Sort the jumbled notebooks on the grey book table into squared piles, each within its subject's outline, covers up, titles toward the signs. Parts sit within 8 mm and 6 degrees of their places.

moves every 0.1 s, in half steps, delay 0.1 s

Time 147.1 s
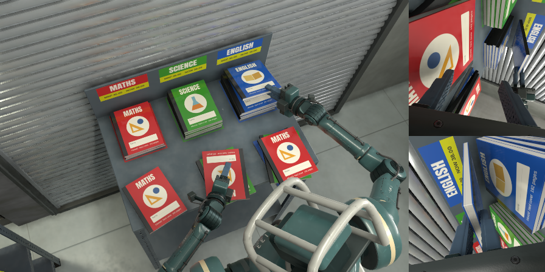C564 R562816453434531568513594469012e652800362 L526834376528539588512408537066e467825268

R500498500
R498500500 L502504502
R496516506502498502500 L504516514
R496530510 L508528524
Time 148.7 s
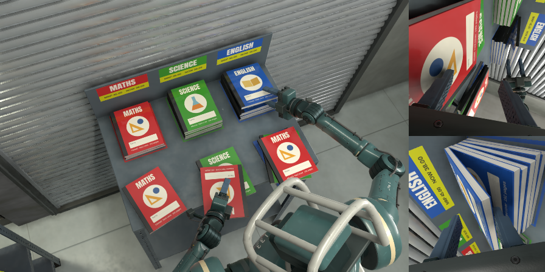C564 R562828453434544561517588455046e650798365 L525837363528538588512408537063e466824253

R504506486488500496500 L477498404526500492500
R506502484490500496500 L483508408526502492500
R506502484492500496500 L485520420526502492487
R506502480494500498500 L487540438526500492500
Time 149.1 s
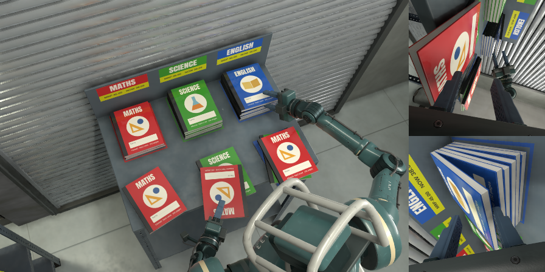C564 R563830450436552557520582447046e651797365 L521837344530521593506402520043e472816226

R506500482 L490556458524500492500
R500502504 L498554486520500494500e596522493
R490500524 L506542514514500494500
R490500520 L514522540
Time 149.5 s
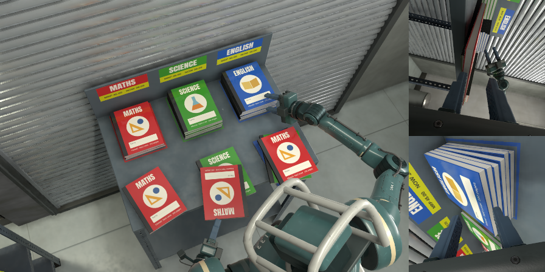C564 R564831448437554556521581445046e652796365 L519847334531504595501400503030e496816214

L517506552502500500470
L514500540
R500500500 L508500522
L502502508
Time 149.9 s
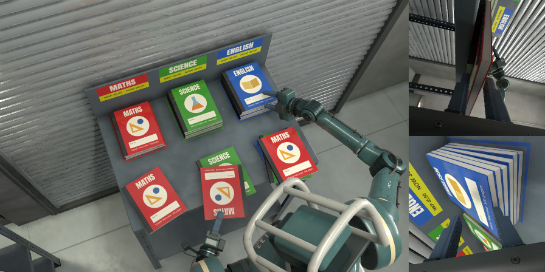C564 R563831450437554555521581445046e650796366 L522850343531500595500400500017e499823221

L500498504
L500488500
L500472502
L504450508
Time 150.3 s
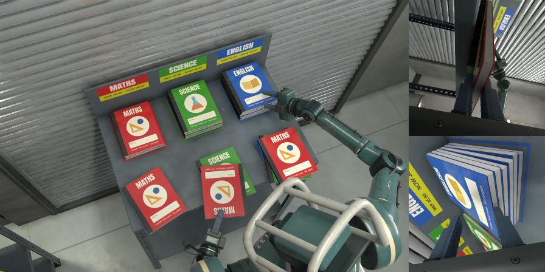C564 R563831450437554555521581445046e650796366 L522849344531501595500400501012e498823222

L506432516
L508426522
L508438522
L504462512
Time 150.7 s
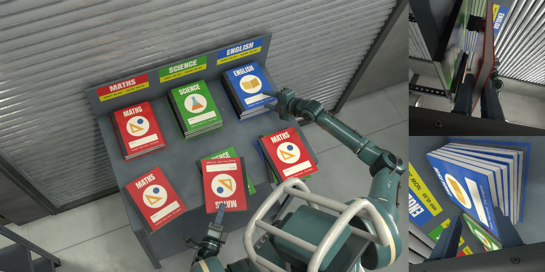C564 R563831450437554555521581445046e650796366 L523837347531502595501400502012e490822223

hold
L500498500
hold
R500498498506498502490 L500496502504504500500
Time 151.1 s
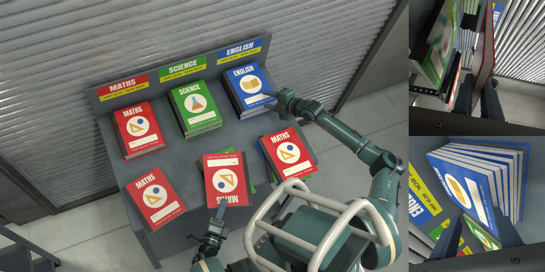C564 R563831450437554555521581445046e650796366 L523832349531501595500400501012e487823225

R498490484524494506500 L498490508512520502500
R498482468544490514500 L496484512520540504500
R497472448558484523500 L490478516522556504500
R495466434562478529500 L486476516518564502500
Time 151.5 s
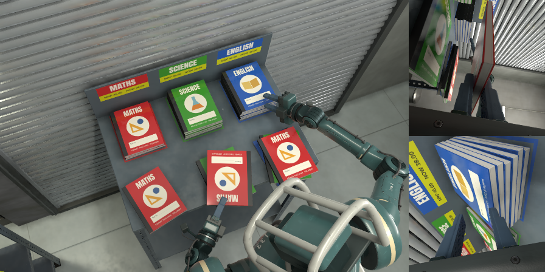C564 R563829447432541561519590460036e654798362 L523831350546495589502400493012e477822231

R495462422556472535500 L482476516510568500500
R495462412546466537500 L478476514502568500500
R495464404534454534500 L476476514492566502500
R493472398522440526500 L476480510486560506500
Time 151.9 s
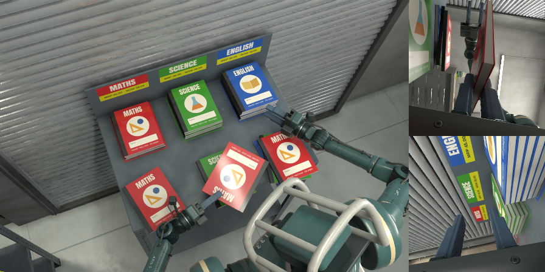C564 R561821430416498554499600501036e662797356 L519826354583489555496401486012e455815253

R489482396514422516500 L476482508484552508500
R485496396506412504500 L482484506486538508500
R481508398502408490500 L490490504492520506500
R477518404500410480500
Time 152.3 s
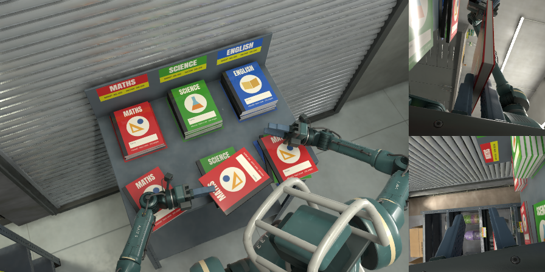C564 R559817408402482503483598507036e661790362 L514823355598499520499400499012e448808272

R471520416500420474500e429480557
R465518428500436474500 L500498500500500496500
R455510445502464484500
R448504457
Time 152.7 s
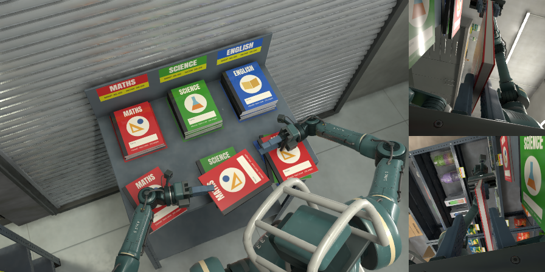C564 R554821389415498448497600500036e648786373 L514823356599500517500400501012e448808274

R452500467
R460500474500500500464
R472500482
R482500488
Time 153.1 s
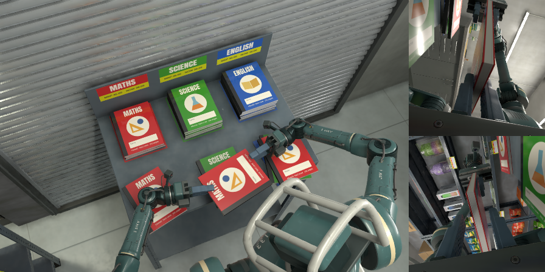C564 R544822382418500443500600500032e643787374 L514822356599500517500400501012e448808274

R490500494
hold
hold
hold
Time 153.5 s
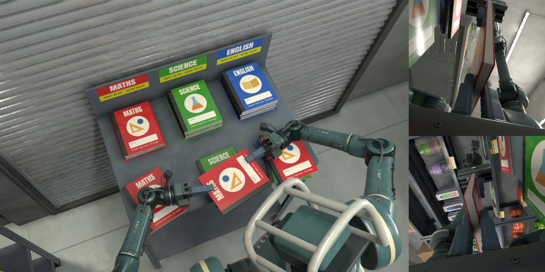C564 R541822380418500443500600500012e642788374 L514822356599500517500400501012e448808274

hold
L500500500500500500528
R500500500 L496500502500500498500
R502500500 L492500500
R506498502 L484500498
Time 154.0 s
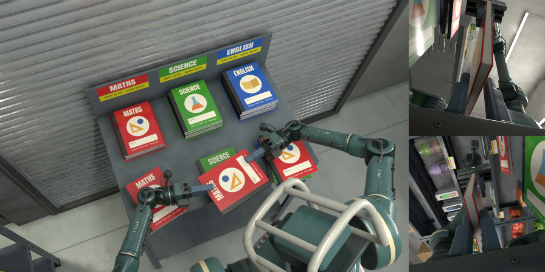C564 R541822380418501443500600501012e642788374 L513822356599499517499400501027e448808274

R512498502 L468500494
R516498504500502500500 L454496493498498500496
R510500510508512494500 L454472501492488502500
R496502514516524488500 L466442516486476502500
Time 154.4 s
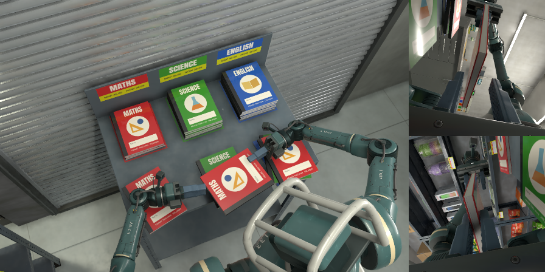C564 R544822381417502444501600502012e644787374 L506822355598499519499400502036e446806272

R482504518524536486500 L482422530482466502500
R474506522526544486500 L500422542482458502500
R468504526528552486500 L521434554486452500500
R464502526526558490500 L541452560494448498500
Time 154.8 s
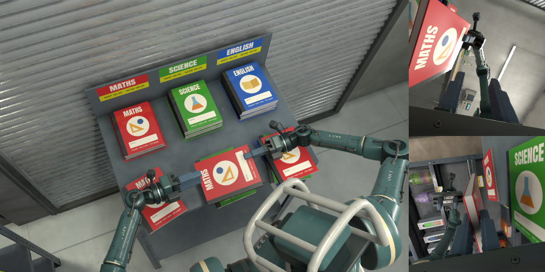C564 R539823385406520473516597518012e652783371 L503806363590505544498401514036e440798265

R464500524522560494500 L551468561504446500500
R466500522518560496500 L555476555514444502500
R466498522512558502500 L552482541520444500500
R468498520508556510500 L542486522522444500500e505502546
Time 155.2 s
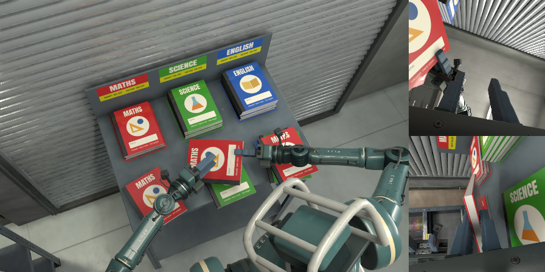C564 R531824390406526520531592524012e655787367 L514799375565502576494401508036e439796268

R474496518502558520500 L528494504516440500500
R480492516496560528500 L510504488506438498500
R484492512492558536500e429630395 L490516476496440496500
R488492508490556540500e419614385 L476528468490444494500
